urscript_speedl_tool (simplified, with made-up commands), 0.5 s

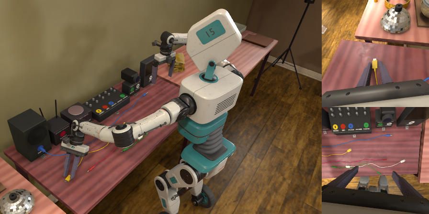R 106 882 1414, 0 100 0, 73 0 69, 128. L -334 1157 865, -15 85 -51, -95 0 30, 27. Base. Camera 1180, 7 61 79, 99 -11 0

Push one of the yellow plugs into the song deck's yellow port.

right: speedl(in_tool([0.000, 0.000, 0.000, 0.00, 0.00, 0.00]), a=5)
right: rq_move(0)
left: speedl(in_tool([-0.005, 0.001, 0.007, 0.00, 0.00, 0.00]), a=5)
left: rq_move(255)
set_base([0.000, 0.000, 0.000])
